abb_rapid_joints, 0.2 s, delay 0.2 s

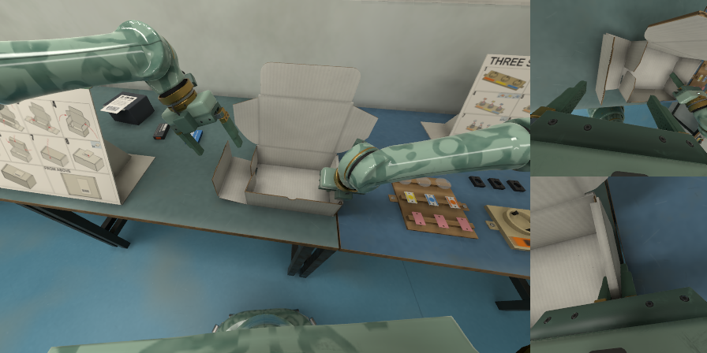R joints 106 49 -118 129 76 -87 128, 465 -220 22, 39 -9 -92, -22 -98 1, 9. L joints 114 35 -101 95 139 -82 66, 521 94 156, -8 -37 -93, -19 -91 38, 108. Torso joints 243. Base. Camera 181 -4 469, 60 -4 -80, -6 -100 0
T_ROB_R: MoveAbsJ [105.9,49.1,-117.9,129.1,76.4,-87.1,128.1], vmax, fine, tool0;
T_ROB_R: g_MoveTo 8.8;
T_ROB_L: MoveAbsJ [113.6,35.3,-101.2,94.7,139.1,-82.4,65.9], vmax, fine, tool0;
T_ROB_L: g_MoveTo 107.9;
Set_torso [243.3];
Set_base [0.0,0.0,0.0];

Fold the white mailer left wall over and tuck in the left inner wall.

T_ROB_R: MoveAbsJ [105.1,48.5,-118.5,129.4,74.5,-87.9,129.8], vmax, fine, tool0;
T_ROB_R: g_MoveTo 0.0;
T_ROB_L: MoveAbsJ [111.1,36.7,-100.1,94.4,138.8,-80.7,63.1], vmax, fine, tool0;
Set_base [0.1,0.0,0.0];
